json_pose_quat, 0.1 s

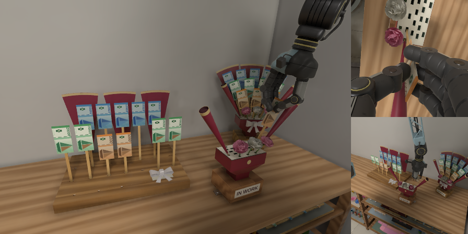R 553 -354 327, 20 8 -98, 98 5 20, 0, tips 0 -9 175, 30 0 175, 0 11 178, -30 6 177. Base. Camera 188 232 490, 82 -47 -33, -49 -87 3
{"arm": {"position": [0.553, -0.354, 0.327], "rotation": [0.044, 0.683, 0.722, 0.099], "gripper": 0.000, "thumb": [0.000, -0.009, 0.175], "index": [0.030, 0.000, 0.175], "middle": [0.000, 0.011, 0.178], "ring": [-0.030, 0.006, 0.177]}, "base": [0.000, 0.000, 0.000]}

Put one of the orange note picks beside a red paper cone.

{"arm": {"position": [0.553, -0.350, 0.320], "rotation": [0.048, 0.680, 0.725, 0.100], "thumb": [0.000, 0.001, 0.170], "middle": [0.000, -0.005, 0.171], "ring": [-0.030, 0.003, 0.176]}}
